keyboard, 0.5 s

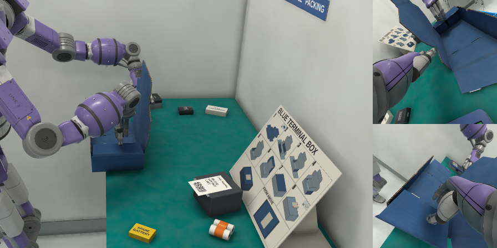R -188 720 1304, 1 100 -5, -23 5 97, 42, tips 15 16 125, 21 75 125, 4 72 125, -12 73 121. L -158 747 1683, 10 99 -5, -38 9 92, 29, tips 56 -104 74, 27 -143 97, 4 -153 102, -18 -145 98. Base. Camera 1646, 3 45 89, 100 -6 0

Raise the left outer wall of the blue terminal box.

R> a3 f50 w35 x6 thumb 0 1 1 L> f32 w6 i3 e3 l2
